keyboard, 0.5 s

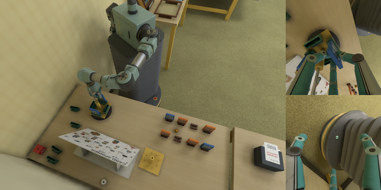R -205 1414 1322, 40 87 -28, 21 -39 -90, 142, tips 0 -82 147, 71 41 147, -71 41 147. L -341 945 592, 11 99 -5, 29 1 96, 11, tips 0 16 146, 10 -6 145, -10 -6 145. Base. Camera 1820, -1 85 53, 100 1 0

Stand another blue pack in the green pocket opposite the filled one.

L> d5 f11 s2 i1 j4 x11
